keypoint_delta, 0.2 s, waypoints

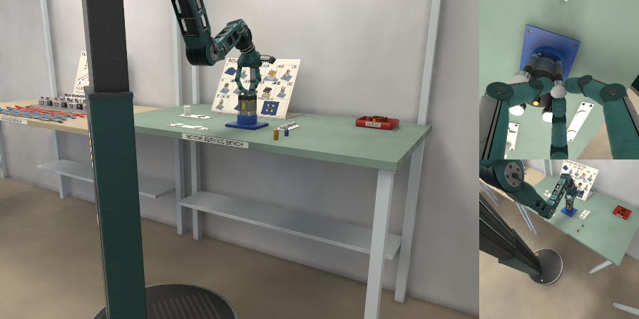R 39 164 1645, 0 100 0, -71 0 -70, 17, tips 0 -18 151, 14 8 151, -14 8 151. Base. Camera 1166, 0 26 96, 100 0 0

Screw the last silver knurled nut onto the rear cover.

R500500500492500485508500515t500509497i486491493m514492493 B500500500
